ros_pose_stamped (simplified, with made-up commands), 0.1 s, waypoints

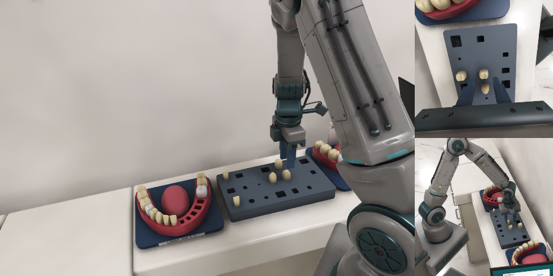R 350 -292 104, 1 -1 -100, -73 69 -1, 35. Base. Camera 78 379 627, 54 -66 -52, -81 -58 -11
pose: {position: {x: 0.3499, y: -0.2919, z: 0.1044}, orientation: {x: -0.396, y: 0.918, z: -0.005, w: 0.001}}
gripper: {position: 0.0353}
base: {forward: 0.0000, left: 0.0000, turn_left: 0.000}

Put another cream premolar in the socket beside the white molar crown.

pose: {position: {x: 0.3500, y: -0.2923, z: 0.0812}, orientation: {x: -0.398, y: 0.917, z: -0.005, w: 0.000}}
base: {forward: -0.0001, left: -0.0001, turn_left: -0.001}
